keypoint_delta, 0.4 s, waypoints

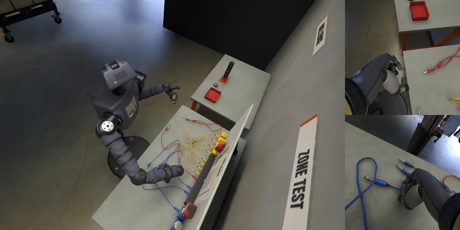R 49 1311 332, -15 97 -18, -78 0 63, 0, tips 18 37 107, 19 50 108, 7 45 63, -10 41 57, -22 41 52. L 163 1172 947, 30 79 -53, -34 -43 -83, 14, tips 17 -27 107, 17 -67 108, 6 -44 74, -10 -40 66, -21 -39 59. Base. Camera 1311, 9 82 57, 99 -11 0

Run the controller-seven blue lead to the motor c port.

R528500531497498495497499496t502514492i503488491m500500500r499501499l500501499 L500500500501502504498498496t500500499i500500501m500500500r500500500l500500499 B500500500
